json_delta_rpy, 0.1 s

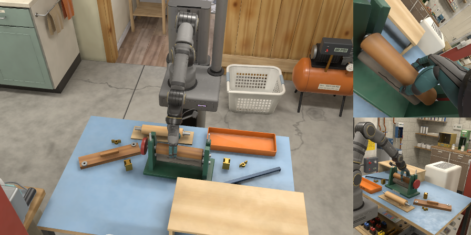R 544 40 965, 0 0 -100, 100 -4 0, 41, tips 13 10 105, 20 64 105, 6 64 106. Base. Camera 1471 199 2024, -72 -12 -68, -16 99 0

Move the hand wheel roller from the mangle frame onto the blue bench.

{"arm": {"position": {"x": -0.4, "y": 0.3, "z": -0.3}, "grip": 0.29, "thumb": {"thumb_x": 0.0, "thumb_y": 1.5, "thumb_z": 0.0}, "middle": {"middle_x": -0.9, "middle_y": 0.3, "middle_z": -0.6}}}
